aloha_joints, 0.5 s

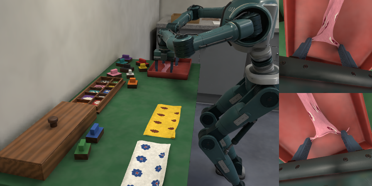R joints 86 31 -101 103 -96 76 1, 427 -88 19, 1 4 -100, 95 -30 0, 78. L joints 73 31 -84 101 76 -89 -18, 435 95 19, 0 -2 -100, -100 -5 0, 70. Torso joints 313. Base. Camera 218 1477 490, 23 -89 -40, -97 -25 0
[1.274, 0.548, -1.466, 1.771, 1.322, -1.549, -0.313, 0.64, 1.505, 0.538, -1.757, 1.803, -1.674, 1.335, 0.019, 0.71, 0.313, 0.000, 0.000, 0.000]

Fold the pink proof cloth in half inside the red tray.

[1.246, 0.555, -1.497, 1.774, 1.297, -1.531, -0.344, 0.71, 1.481, 0.543, -1.792, 1.800, -1.702, 1.322, -0.063, 0.76, 0.311, 0.000, 0.000, 0.000]
